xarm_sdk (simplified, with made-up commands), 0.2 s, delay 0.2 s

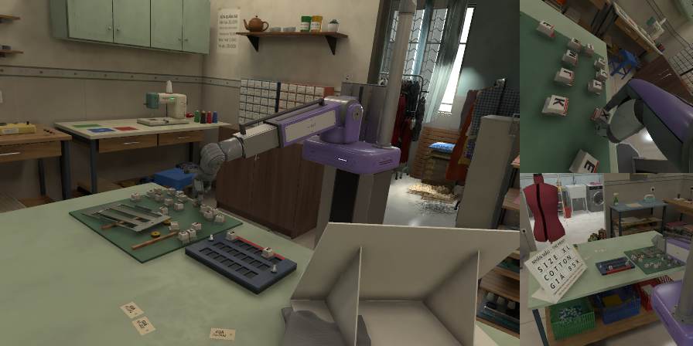R 610 -201 34, 0 0 -100, -34 -94 0, 5, tips 15 30 122, 15 65 123, 6 37 86, -9 31 78, -18 32 71. Base. Camera 1357 857 518, -68 -68 -27, -72 69 8
arm.set_servo_cartesian([610.1, -200.8, 33.7, 179.8, 0.0, -19.6])
arm.set_gripper_position(49)
arm.move_thumb(14.8, 30.2, 122.2)
arm.move_index(15.4, 64.6, 122.5)
arm.move_middle(6.1, 36.5, 86.4)
arm.move_ring(-8.5, 31.5, 78.4)
arm.move_little(-18.1, 32.3, 70.6)
base.move(0.0, 0.0, 0.0)

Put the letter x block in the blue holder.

arm.set_servo_cartesian([610.9, -201.5, 45.9, 179.9, 0.0, -19.6])
arm.set_gripper_position(0)
arm.move_thumb(15.8, 36.2, 120.2)
arm.move_index(16.5, 56.9, 121.5)
arm.move_middle(6.1, 34.5, 82.4)
arm.move_ring(-8.5, 30.5, 74.4)
arm.move_little(-17.1, 31.4, 66.6)
base.move(-0.2, 0.0, 0.0)
